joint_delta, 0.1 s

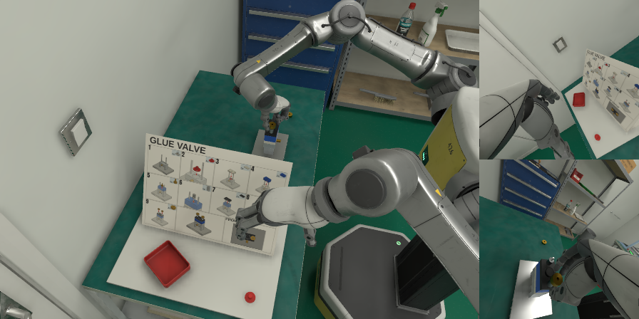R joints 110 32 -112 68 -63 106 -14, 609 -111 164, 1 0 -100, -51 -86 0, 32, tips 15 26 134, 26 74 136, 7 75 136, -10 43 71. L joints 127 104 -94 120 99 -78 42, 527 422 413, 0 0 -100, -100 0 0, 104, tips 9 10 133, 25 -112 135, 7 -113 135, -11 -113 131. Torso joints 642. Base. Camera 537 730 963, 13 -63 -77, -97 -23 2

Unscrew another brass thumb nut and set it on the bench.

R458507504426627526714499t500500500i500500500r500500499 L500500500500501499500500 B500500500
